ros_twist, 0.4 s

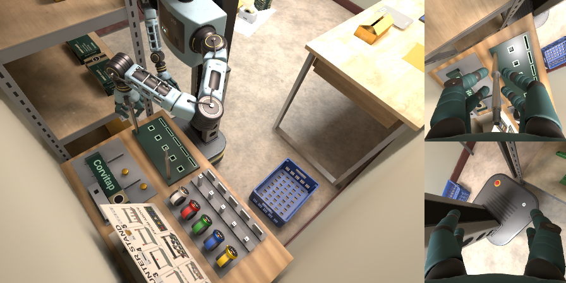R 63 -168 591, 6 61 -79, 63 -64 -45, 112, tips 19 -66 131, 19 66 131, -19 66 131, -19 -66 131. L 417 204 1048, 0 0 -100, -92 40 0, 21, tips 19 18 131, 19 -19 131, -19 -18 131, -19 18 131. Base. Camera 589 856 1880, -36 -39 -85, -82 57 9

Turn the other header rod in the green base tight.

right_twist: {linear: {x: 0.000, y: 0.001, z: 0.000}, angular: {x: 0.00, y: 0.00, z: 0.00}}
right_gripper: {position: 0.112}
right_thumb: {thumb_x: 0.000, thumb_y: 0.000, thumb_z: 0.000}
right_index: {index_x: 0.000, index_y: 0.000, index_z: 0.000}
right_middle: {middle_x: 0.000, middle_y: 0.000, middle_z: 0.000}
right_ring: {ring_x: 0.000, ring_y: 0.000, ring_z: 0.000}
left_twist: {linear: {x: -0.036, y: -0.010, z: -0.002}, angular: {x: 0.00, y: 0.00, z: 2.13}}
left_gripper: {position: 0.020}
left_thumb: {thumb_x: 0.000, thumb_y: 0.000, thumb_z: 0.000}
left_index: {index_x: 0.000, index_y: 0.000, index_z: 0.000}
left_middle: {middle_x: 0.000, middle_y: 0.000, middle_z: 0.000}
left_ring: {ring_x: 0.000, ring_y: 0.000, ring_z: 0.000}
cmd_vel: {linear: {x: 0.000, y: 0.000}, angular: {z: 0.000}}
